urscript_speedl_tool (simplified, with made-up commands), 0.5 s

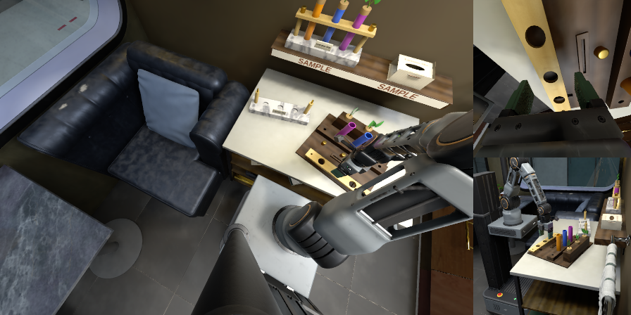R 440 627 204, 0 100 1, 76 0 66, 72. Base. Camera 701, 0 93 37, 100 0 0

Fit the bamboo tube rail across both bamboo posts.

speedl(in_tool([-0.014, -0.008, 0.018, 0.00, 0.00, -0.16]), a=5)
rq_move(60)
set_base([0.000, 0.000, 0.000])
